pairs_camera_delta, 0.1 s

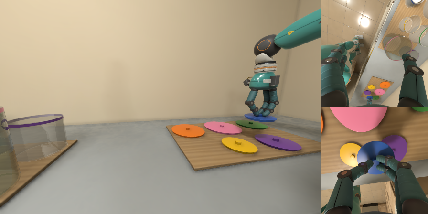R 381 21 413, 3 99 17, 100 -4 8, 6, tips 0 -11 143, 12 12 145, -12 11 145. L -380 -180 -51, 0 98 18, -51 -16 85, 126, tips 0 75 145, 12 -74 147, -12 -74 147. Base. Head -35 10. Camera 1086, 0 -98 -18

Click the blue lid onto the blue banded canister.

R: position x=-62 y=-14 z=-5 rotation rx=-0.2 ry=+0.0 rz=+0.1 grip=-6 thumb thumb_x=+0 thumb_y=+15 thumb_z=-7 index index_x=+0 index_y=-11 index_z=-4 middle middle_x=+0 middle_y=-13 middle_z=-5 | L: position x=+0 y=+1 z=+0 rotation rx=-0.1 ry=+0.0 rz=-0.1 | base forward=+0 left=+0 turn_left=+0.0
